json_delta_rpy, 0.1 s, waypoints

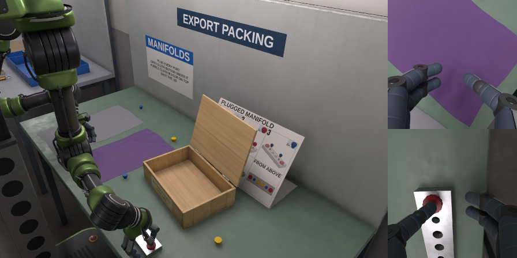R 120 -501 43, 4 -1 -100, -100 -1 -4, 40, tips 0 -31 145, 12 26 147, -12 26 147. L 214 62 104, 24 -28 -93, -86 -50 -7, 30, tips 0 24 146, 12 -22 146, -12 -23 147. Base. Camera -162 -1053 871, 56 63 -54, 75 -66 1

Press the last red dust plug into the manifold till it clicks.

{"right": {"position": {"x": 2.7, "y": 3.0, "z": -2.0}, "rotation": {"roll": 0.8, "pitch": 2.5, "yaw": 0.2}, "grip": 0.18, "thumb": {"thumb_x": 0.0, "thumb_y": 7.4, "thumb_z": 1.6}, "index": {"index_x": 0.0, "index_y": 0.1, "index_z": -0.1}, "middle": {"middle_x": 0.0, "middle_y": 0.1, "middle_z": -0.1}}, "left": {"position": {"x": 0.3, "y": -0.6, "z": 0.6}, "rotation": {"roll": 0.2, "pitch": 0.1, "yaw": -0.1}, "grip": 0.23, "thumb": {"thumb_x": 0.0, "thumb_y": 0.3, "thumb_z": 0.1}, "index": {"index_x": 0.0, "index_y": -0.1, "index_z": -0.1}, "middle": {"middle_x": 0.0, "middle_y": -0.1, "middle_z": -0.1}}, "base": {"forward": 0.0, "left": -0.2, "turn_left": 0.0}}
